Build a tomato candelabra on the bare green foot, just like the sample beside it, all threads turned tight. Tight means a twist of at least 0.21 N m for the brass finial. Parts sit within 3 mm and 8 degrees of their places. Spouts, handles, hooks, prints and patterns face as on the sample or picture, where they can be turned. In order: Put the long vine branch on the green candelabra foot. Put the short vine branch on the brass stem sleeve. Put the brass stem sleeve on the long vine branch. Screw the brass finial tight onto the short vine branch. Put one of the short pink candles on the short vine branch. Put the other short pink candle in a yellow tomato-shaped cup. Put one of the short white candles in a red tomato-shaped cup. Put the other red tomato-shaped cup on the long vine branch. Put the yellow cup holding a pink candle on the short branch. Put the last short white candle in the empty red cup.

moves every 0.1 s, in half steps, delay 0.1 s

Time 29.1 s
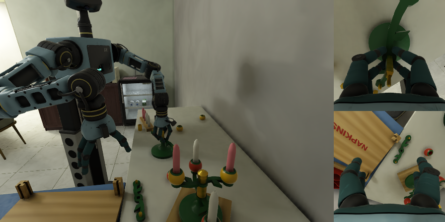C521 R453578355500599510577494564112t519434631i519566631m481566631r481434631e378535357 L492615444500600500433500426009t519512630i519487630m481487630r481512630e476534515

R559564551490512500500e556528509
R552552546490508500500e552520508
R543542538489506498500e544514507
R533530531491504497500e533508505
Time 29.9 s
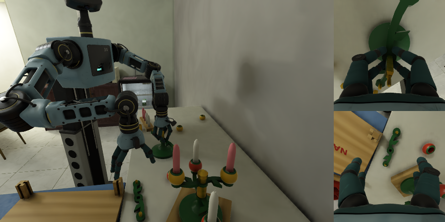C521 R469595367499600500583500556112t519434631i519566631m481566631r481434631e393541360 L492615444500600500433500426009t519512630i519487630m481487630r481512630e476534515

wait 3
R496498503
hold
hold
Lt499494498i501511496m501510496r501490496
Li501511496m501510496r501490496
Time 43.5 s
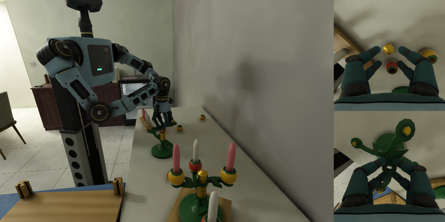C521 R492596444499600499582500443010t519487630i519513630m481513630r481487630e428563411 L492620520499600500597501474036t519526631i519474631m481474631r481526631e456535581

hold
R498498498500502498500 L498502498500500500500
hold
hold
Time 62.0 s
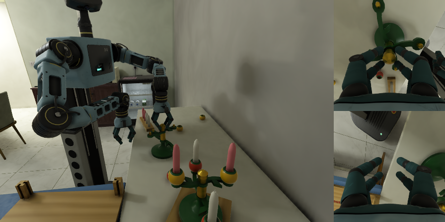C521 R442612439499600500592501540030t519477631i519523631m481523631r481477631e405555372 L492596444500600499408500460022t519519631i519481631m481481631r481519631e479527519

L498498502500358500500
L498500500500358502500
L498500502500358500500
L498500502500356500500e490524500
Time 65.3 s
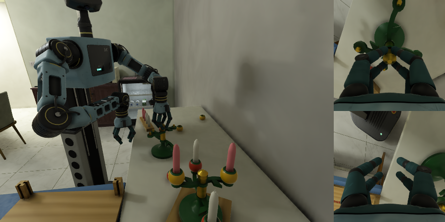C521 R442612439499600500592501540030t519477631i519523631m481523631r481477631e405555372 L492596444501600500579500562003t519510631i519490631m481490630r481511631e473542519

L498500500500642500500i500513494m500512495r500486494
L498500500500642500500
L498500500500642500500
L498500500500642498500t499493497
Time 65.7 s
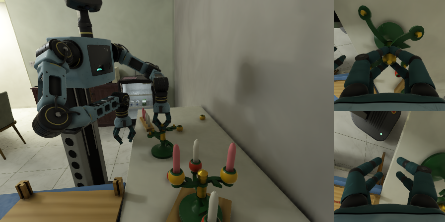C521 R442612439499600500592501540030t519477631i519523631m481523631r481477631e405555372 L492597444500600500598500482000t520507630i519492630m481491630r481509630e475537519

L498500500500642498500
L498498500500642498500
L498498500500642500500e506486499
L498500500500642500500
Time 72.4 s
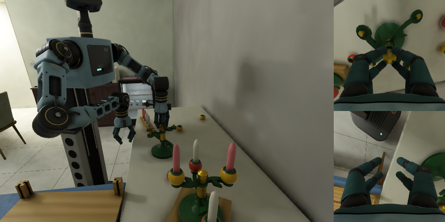C521 R442612439499600500592501540030t519477631i519523631m481523631r481477631e405555372 L492596444500600500531500595007t518512631i519488631m481487631r481512632e471544518

L498502502500620498500i500501500m500504500r500500499
L498502502500636498500t500498500i500502499m500501500r500497499
L498502502500640500500t500493498i500506497m500505498r500491497
L498502502500642500500t500490496i500512494m500510495r500485494
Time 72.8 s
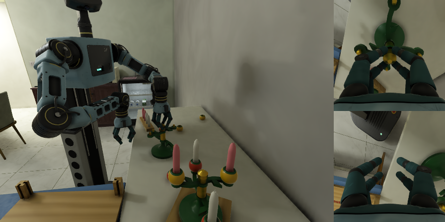C521 R442612439499600500592501540030t519477631i519523631m481523631r481477631e405555372 L492596444501600500585500553006t519512631i519490631m481490631r481512631e473541519

L498500502500642500500t500490496i500515493m500513494r500484493
L498500500500642500500
L498498500500642500500
L498498500500642498500
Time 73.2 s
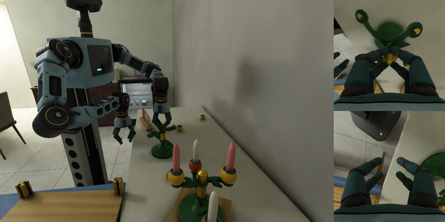C521 R442612439499600500592501540030t519477631i519523631m481523631r481477631e405555372 L492597444500600500596500471000t519508630i519491630m481492630r481508630e476536519

L498498500500642498500
L498498500500642498500
L498498500500642500500e504486501
L498498500500642500500
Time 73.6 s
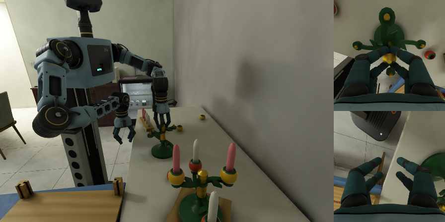C521 R442612439499600500592501540030t519477631i519523631m481523631r481477631e405555372 L492597444500600500542499409000t519508630i519491630m481492630r481508630e478532519

L498498500500642500500
L498498500500642498500
L498498500500642498500
L498498500500642498500
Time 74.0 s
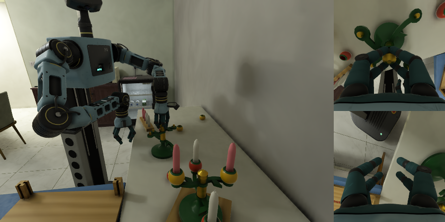C521 R442612439499600500592501540030t519477631i519523631m481523631r481477631e405555372 L492597444500600500460500409000t519508630i519491630m481492630r481508630e479530519

L498498500500642500500
L498498500500642500500
L498498500500642500500
L498498500500642500500
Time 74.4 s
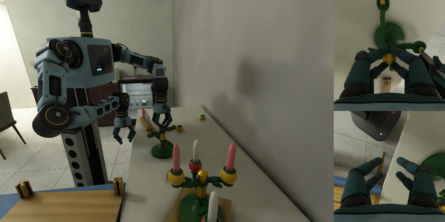C521 R442612439499600500592501540030t519477631i519523631m481523631r481477631e405555372 L492597444500600500405500470000t519507630i519491630m481492630r481508630e480527519

L498498500500642500500
L498498500500642500500
L498498500500640498500
L498498500500624498500
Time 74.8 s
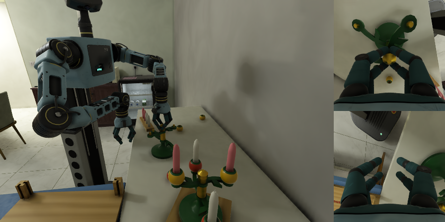C521 R442612439499600500592501540030t519477631i519523631m481523631r481477631e405555372 L492597444500600500414500551000t519507630i519491630m481492630r481508630e480524518

L496498501500600500500
L498498500500562500500
L498498500500530500500
hold
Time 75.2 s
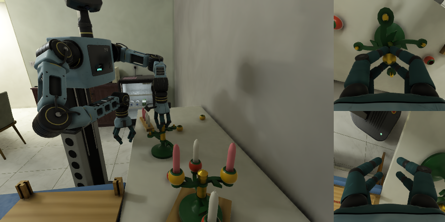C521 R442612439499600500592501540030t519477631i519523631m481523631r481477631e405555372 L492597444500600500454500589000t519508630i519492630m481492630r481508630e481522518

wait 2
L496496501t499494497i500512495m500509496r500489495
Lt499501499i500503498m500501498r500498498
L498494500t499509501i500493501m500493501r500507501
L498492500500496500500t499510501i500490501m500490501r500510501
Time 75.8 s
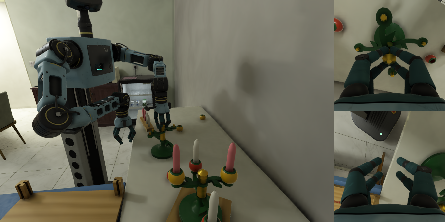C521 R442612439499600500592501540030t519477631i519523631m481523631r481477631e405555372 L492597444500600500455500589002t519509630i519491630m481491630r481509630e481522518

L496492503500472500500t500510501i500489501m500489502r500511501
L496496503500442500500m500493501r500509500
L498498502500406500500t500502500i500497500m500497500r500503500
L500500502498380500500
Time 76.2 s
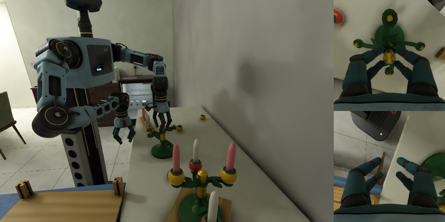C521 R442612439499600500592501540030t519477631i519523631m481523631r481477631e405555372 L491596444500600500438500579023t519520631i519480631m481481631r481520631e481522518

L498500502498366500500t500499500i500501500r500498500e497518505
L499500504498360500500
L496498503500358502500r500499500
L498498502500358502500
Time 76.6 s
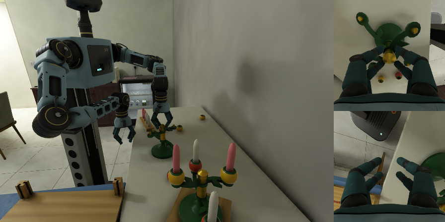C521 R442612439499600500592501540030t519477631i519523631m481523631r481477631e405555372 L492596444500600499401500512022t519519631i519481631m481481631r481519631e480525519

L498500502500358502500
L498500502500358500500
L498498502500358500500
L498498502500358500500
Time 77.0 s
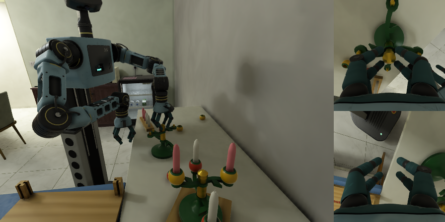C521 R442612439499600500592501540030t519477631i519523631m481523631r481477631e405555372 L492596444500600499426499433022t519519631i519481631m481481631r481519631e480527519

L498498502500358500500
L498498502500358500500e492522501
L496500503500358500500
L498500502500358500500
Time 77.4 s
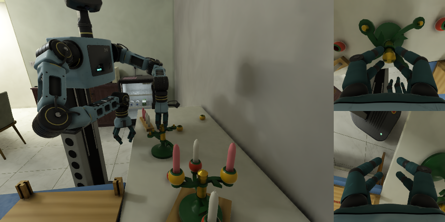C521 R442612439499600500592501540030t519477631i519523631m481523631r481477631e405555372 L492596444500600499501499400022t519519631i519481631m481481631r481519631e479529519

L498500500500358500500
L498500500500358500500
L498500500500358500500
L498498502500358500500
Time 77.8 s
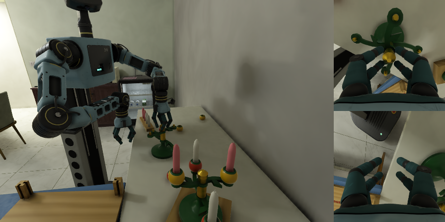C521 R442612439499600500592501540030t519477631i519523631m481523631r481477631e405555372 L492596444500600499576500435022t519519631i519481631m481481631r481519631e477533519

L498498502500358500500
L498498502498358500500
L498500502498358502500e483528497
L498500502498358502500
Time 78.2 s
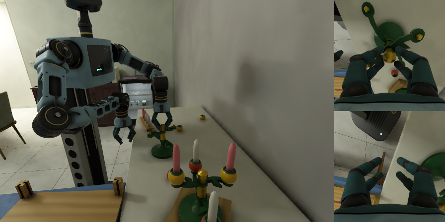C521 R442612439499600500592501540030t519477631i519523631m481523631r481477631e405555372 L492596444500600499599500513022t519519631i519481631m481481631r481519631e476537519

L498500502500358502500
L498500502500362500500
L498498502500378500500
L498498502500400500500
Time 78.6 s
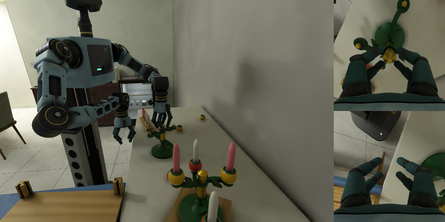C521 R442612439499600500592501540030t519477631i519523631m481523631r481477631e405555372 L492596444500600499556501583022t519519631i519481631m481481631r481519631e473541519

L496500503500438500500
L498500502500470500500
hold
L498498502
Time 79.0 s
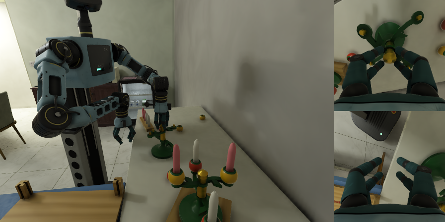C521 R442612439499600500592501540030t519477631i519523631m481523631r481477631e405555372 L492596444500600499523501597022t519519631i519481631m481481631r481519631e471544518

hold
Lt500495500i500506500m500504500r500495500
L498498502
Lt500495500i500506500m500504500
Lt500495500i500506500m500504500r500495500
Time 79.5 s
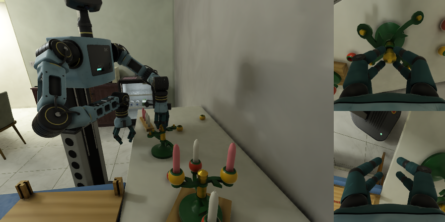C521 R442612439499600500592501540030t519477631i519523631m481523631r481477631e405555372 L492596444500600499524501597013t519515631i519486631m481484631r481515631e471544518

L498502502t500495500i500506500m500504500r500495500
Lt500495500i500506500m500504500
L498502502500504500500t500501500i500501499m500504500r500501500
L498502502500526500500i500500499m500504500r500501500
